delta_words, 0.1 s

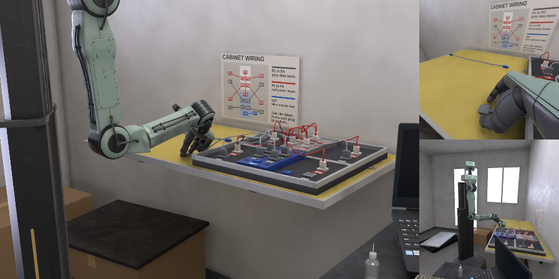R -92 509 1849, -48 83 29, 52 0 85, 19, tips 19 29 149, 20 83 150, 8 52 90, -13 48 80. Base. Camera 531, -1 24 97, 100 2 0

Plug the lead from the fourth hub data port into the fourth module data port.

R down 6 tipaway 0 close 1t500501500i500499500m500500500r500500499 B500500500
